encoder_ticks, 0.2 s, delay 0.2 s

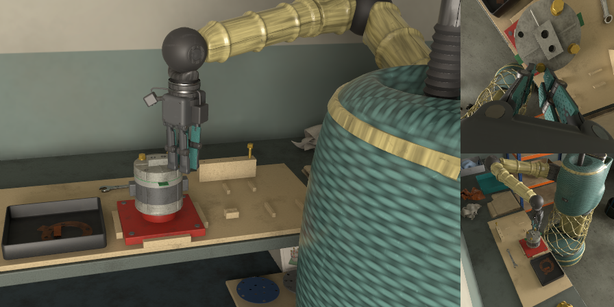R joints 112 35 79 121 106 82 68, 579 -22 177, 0 1 -100, 26 -97 -1, 19. Torso joints 551. Base. Camera -247 658 642, 66 -65 -38, -69 -72 3
3323,2451,2946,3427,3257,2983,2824,19,551,0,0,2048

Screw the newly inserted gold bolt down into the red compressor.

3282,2471,2987,3420,3233,3021,2290,19,553,0,0,2048
